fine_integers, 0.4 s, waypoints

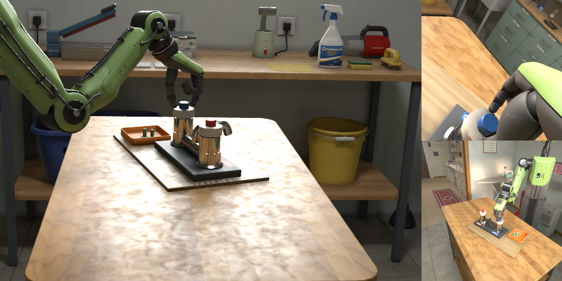R 598 -218 140, 0 0 -100, 98 -21 0, 23, tips 15 21 124, 16 73 126, 6 44 74, -10 40 66. Base. Camera -503 -1512 547, 65 70 -28, 74 -67 4
59796,-21758,13982,24453,19691,2,2280,1513,2055,12423,1555,7317,12558,633,4353,7394,-985,4016,6589,0,0,0

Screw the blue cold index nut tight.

59762,-21642,14112,18748,22408,-2486,1389,1514,2596,12423,1520,6671,12543,633,4353,7475,-985,4016,6672,-4,0,5
